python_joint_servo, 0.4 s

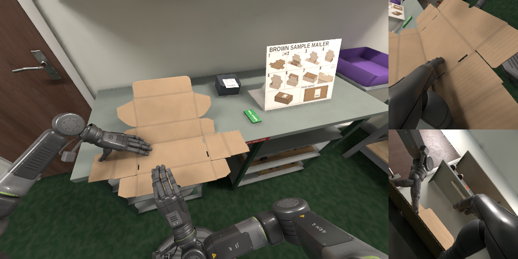R joints 37 12 -111 108 -88 -85 76, 288 114 883, 95 26 -18, 7 39 92, 96, tips 15 -13 123, 21 104 125, 4 107 126, -13 107 121, -28 104 102. L joints 21 56 -14 105 86 -84 -54, 392 310 835, 0 7 -100, -23 97 7, 96, tips 19 35 111, 26 -142 98, 4 -156 99, -18 -147 95, -38 -123 85. Torso joints 270. Base. Head 3 45. Camera 99 5 1357, 66 4 -75, 6 -100 0
right.servo_j([0.645, 0.214, -1.944, 1.888, -1.537, -1.481, 1.324])
right.gripper.move(0.096)
right.move_thumb(0.015, -0.013, 0.123)
right.move_index(0.021, 0.104, 0.125)
right.move_middle(0.004, 0.107, 0.126)
right.move_ring(-0.013, 0.107, 0.121)
right.move_little(-0.028, 0.104, 0.102)
left.servo_j([0.361, 0.974, -0.241, 1.841, 1.501, -1.464, -0.943])
left.gripper.move(0.096)
left.move_thumb(0.019, 0.035, 0.111)
left.move_index(0.026, -0.142, 0.098)
left.move_middle(0.004, -0.156, 0.099)
left.move_ring(-0.018, -0.147, 0.095)
left.move_little(-0.038, -0.123, 0.085)
torso.move(0.270)
base.move(0.000, 0.000, 0.000)
head.move(0.055, 0.790)

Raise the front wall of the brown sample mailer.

right.servo_j([0.671, 0.220, -1.794, 2.118, -1.109, -1.423, 1.112])
right.gripper.move(0.092)
right.move_thumb(0.015, -0.012, 0.123)
right.move_index(0.021, 0.106, 0.124)
right.move_middle(0.004, 0.107, 0.125)
right.move_ring(-0.013, 0.106, 0.121)
left.servo_j([0.355, 0.970, -0.259, 1.833, 1.477, -1.463, -0.936])
left.move_thumb(0.022, 0.031, 0.114)
left.move_index(0.026, -0.141, 0.100)
left.move_middle(0.004, -0.146, 0.109)
left.move_ring(-0.018, -0.148, 0.093)
